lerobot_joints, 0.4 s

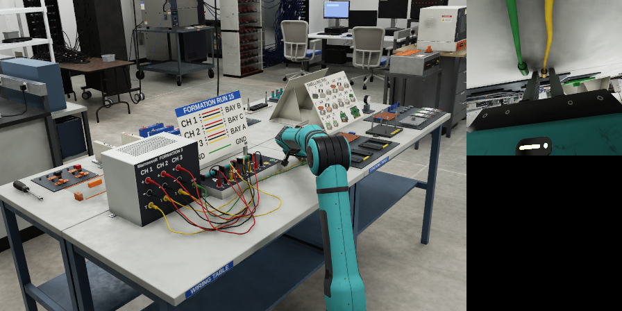R joints 48 19 88 -45 41 65, 585 -748 16, 4 -74 -67, 100 5 0, 20. Camera -305 1071 795, 54 -77 -35, -83 -56 -5
{"j1.pos": 48.4, "j2.pos": 19.1, "j3.pos": 87.9, "j4.pos": -44.7, "j5.pos": 41.3, "j6.pos": 65.0, "grip.pos": 18}

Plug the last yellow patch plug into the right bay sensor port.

{"j1.pos": 48.4, "j2.pos": 19.2, "j3.pos": 88.0, "j4.pos": -45.0, "j5.pos": 41.2, "j6.pos": 65.3, "grip.pos": 0}
